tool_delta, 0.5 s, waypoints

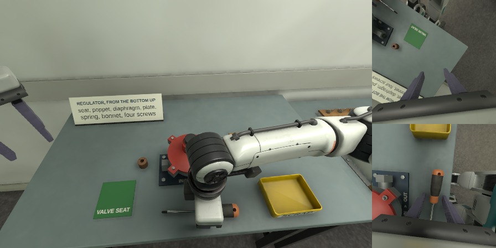R 49 473 137, 6 100 -1, 0 -1 -100, 54. L -367 309 233, 0 100 0, -71 1 -70, 64. Base. Head 0 46. Camera 487, 0 72 70, 100 0 0

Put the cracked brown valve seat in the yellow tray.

R501500486499500509503 L500500500 E499500
